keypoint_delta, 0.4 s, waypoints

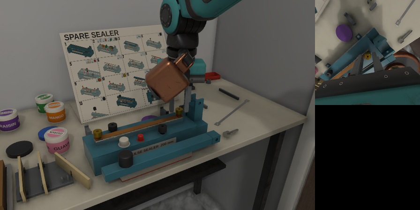R 56 287 564, 0 100 0, 100 0 3, 26. Camera 379, 0 45 89, 100 0 0

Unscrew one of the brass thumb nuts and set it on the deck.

R500501501520501538480501459
